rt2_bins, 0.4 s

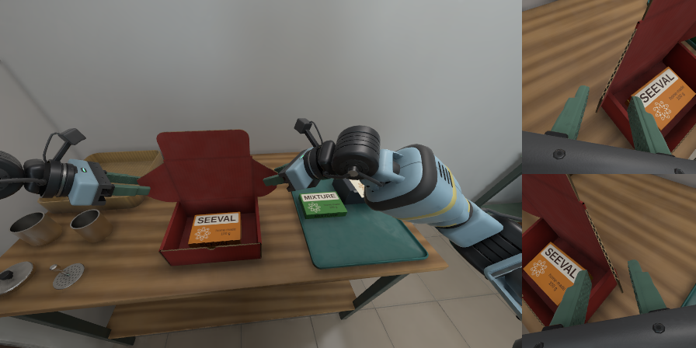R 548 -71 199, 50 58 -64, 75 -66 0, 42. L 546 269 195, 51 -57 -65, -74 -67 1, 45. Base. Camera 207 -7 498, 76 -7 -65, -9 -100 0

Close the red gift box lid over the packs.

0 145 96 147 143 115 152 120 144 160 146 112 115 105 119 128 128 128
